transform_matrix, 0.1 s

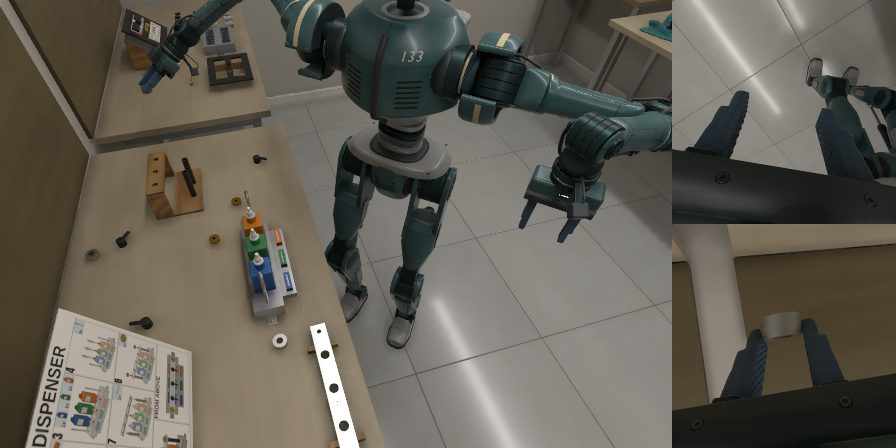R 183 -772 1055, 72 -38 -57, 47 88 0, 32. L 258 409 1109, 0 -1 -100, 0 -100 1, 60. Base. Camera 883 329 1687, -57 -34 -74, -50 87 -2
right matrix: -0.508 0.466 0.724 0.183 0.267 0.885 -0.382 -0.772 -0.819 -0.001 -0.574 1.055; gripper: 0.032
left matrix: 1.000 0.003 -0.003 0.258 0.003 -1.000 -0.007 0.409 -0.003 0.007 -1.000 1.109; gripper: 0.060
base: 0.000 0.000 0.000

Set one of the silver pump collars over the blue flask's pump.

right matrix: -0.515 0.441 0.735 0.204 0.253 0.898 -0.361 -0.743 -0.819 0.000 -0.574 1.053; gripper: 0.030
left matrix: 1.000 0.003 -0.002 0.258 0.003 -1.000 -0.007 0.410 -0.003 0.007 -1.000 1.109
